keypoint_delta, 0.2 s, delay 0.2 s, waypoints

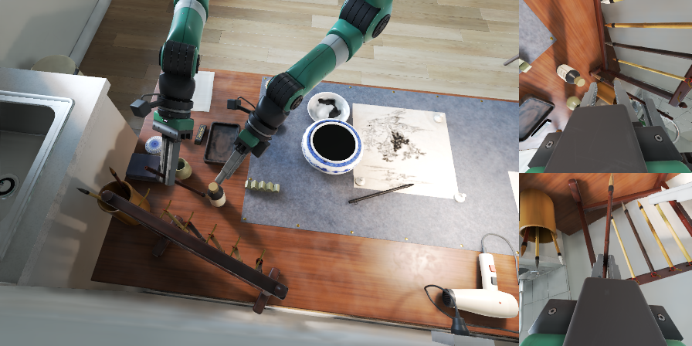R -192 574 240, -19 67 -71, 79 -33 -52, 8. L -75 634 271, -55 68 -48, -35 -71 -61, 32. Base. Camera 868, 1 91 40, 100 -1 0

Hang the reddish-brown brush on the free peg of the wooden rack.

R502490487496486488490500503 L500500499500501501501501501 B500500500
